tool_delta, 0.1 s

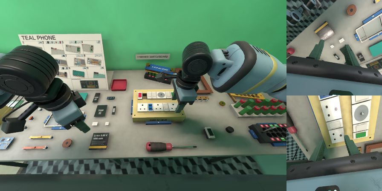R 140 355 251, 0 100 1, -2 -1 100, 55. L -209 323 153, -1 100 0, -68 0 73, 55. Base. Head 0 50. Camera 448, 0 77 64, 100 0 0

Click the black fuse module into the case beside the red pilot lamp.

R450460506501500500500 L500500500500500500500 B500500500 E500500
